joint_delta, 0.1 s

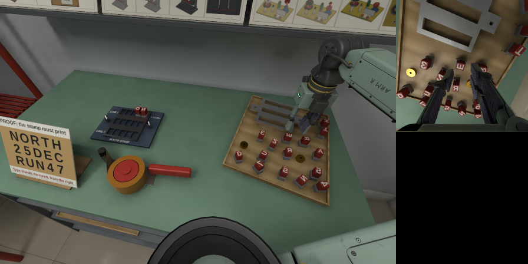R joints 75 108 -89 97 -72 88 15, 695 -215 899, 0 1 -100, 12 -99 -1, 34. Torso joints 614. Base. Head 12 49. Camera 232 16 1340, 64 14 -76, 21 -98 0

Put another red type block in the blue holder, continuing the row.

R518495485464490497508500
